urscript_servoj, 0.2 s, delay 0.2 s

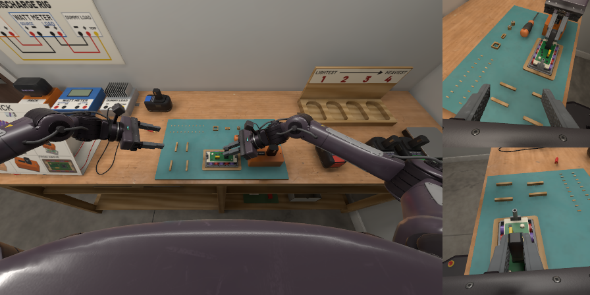R joints 47 48 -69 97 -46 15 -143, 453 -22 968, 0 82 -57, 100 0 1, 17. L joints 74 83 -94 109 -33 28 -128, 470 232 1042, 27 -74 -61, -94 -34 0, 73. Torso joints 833. Base. Head 0 58. Camera 118 0 1530, 53 0 -85, 0 -100 0
servoj([0.8259, 0.8296, -1.2017, 1.6894, -0.8022, 0.2697, -2.5034]) # right
rq_move(216) # right
servoj([1.2992, 1.4464, -1.6390, 1.9001, -0.5771, 0.4858, -2.2302]) # left
rq_move(86) # left
set_torso([0.833])
set_base([0.000, 0.000, 0.0000])
set_head([-0.0031, 1.0121])

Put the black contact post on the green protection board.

servoj([0.8192, 0.8333, -1.2055, 1.6958, -0.8004, 0.2507, -2.5011]) # right
rq_move(235) # right
servoj([1.3018, 1.4461, -1.6370, 1.9002, -0.5810, 0.4867, -2.2280]) # left
set_torso([0.832])
set_base([0.000, 0.000, -0.0003])
set_head([-0.0057, 1.0112])
